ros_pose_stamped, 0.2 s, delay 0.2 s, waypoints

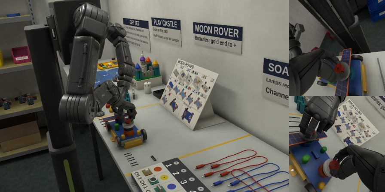R 192 -71 920, -1 1 -100, 95 30 0, 24, tips 12 20 104, 20 56 106, 5 56 105, -8 35 47, -18 34 43. L 191 65 919, 1 0 -100, 78 63 1, 23, tips 14 -21 104, 20 -57 105, 5 -57 105, -8 -34 48, -18 -34 43. Base. Camera -120 -1171 1451, 32 88 -35, 92 -38 -9
right_pose: {position: {x: 0.1915, y: -0.0706, z: 0.9198}, orientation: {x: -0.592, y: -0.806, z: -0.001, w: 0.005}}
right_gripper: {position: 0.0237}
right_thumb: {thumb_x: 0.0116, thumb_y: 0.0198, thumb_z: 0.1041}
right_index: {index_x: 0.0200, index_y: 0.0559, index_z: 0.1056}
right_middle: {middle_x: 0.0046, middle_y: 0.0562, middle_z: 0.1048}
right_ring: {ring_x: -0.0083, ring_y: 0.0352, ring_z: 0.0475}
right_little: {little_x: -0.0181, little_y: 0.0342, little_z: 0.0432}
left_pose: {position: {x: 0.1914, y: 0.0653, z: 0.9186}, orientation: {x: 0.429, y: 0.903, z: 0.002, w: 0.005}}
left_gripper: {position: 0.0233}
left_thumb: {thumb_x: 0.0142, thumb_y: -0.0213, thumb_z: 0.1042}
left_index: {index_x: 0.0203, index_y: -0.0570, index_z: 0.1046}
left_middle: {middle_x: 0.0054, middle_y: -0.0573, middle_z: 0.1052}
left_ring: {ring_x: -0.0084, ring_y: -0.0340, ring_z: 0.0483}
left_little: {little_x: -0.0178, little_y: -0.0340, little_z: 0.0431}
base: {forward: 0.0000, left: 0.0000, turn_left: 0.000}

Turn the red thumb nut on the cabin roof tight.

right_pose: {position: {x: 0.1906, y: -0.0710, z: 0.9204}, orientation: {x: -0.659, y: -0.752, z: -0.001, w: -0.001}}
right_gripper: {position: 0.0087}
right_thumb: {thumb_x: 0.0163, thumb_y: 0.0378, thumb_z: 0.0991}
right_index: {index_x: 0.0182, index_y: 0.0466, index_z: 0.1023}
right_middle: {middle_x: 0.0054, middle_y: 0.0493, middle_z: 0.1018}
right_ring: {ring_x: -0.0083, ring_y: 0.0354, ring_z: 0.0469}
right_little: {little_x: -0.0175, little_y: 0.0335, little_z: 0.0437}
left_pose: {position: {x: 0.1919, y: 0.0647, z: 0.9195}, orientation: {x: 0.617, y: 0.787, z: 0.000, w: -0.002}}
left_gripper: {position: 0.0082}
left_thumb: {thumb_x: 0.0127, thumb_y: -0.0386, thumb_z: 0.0994}
left_index: {index_x: 0.0193, index_y: -0.0500, index_z: 0.1036}
left_middle: {middle_x: 0.0052, middle_y: -0.0499, middle_z: 0.1028}
left_ring: {ring_x: -0.0078, ring_y: -0.0334, ring_z: 0.0488}
left_little: {little_x: -0.0176, little_y: -0.0342, little_z: 0.0429}
base: {forward: 0.0001, left: -0.0007, turn_left: 0.000}
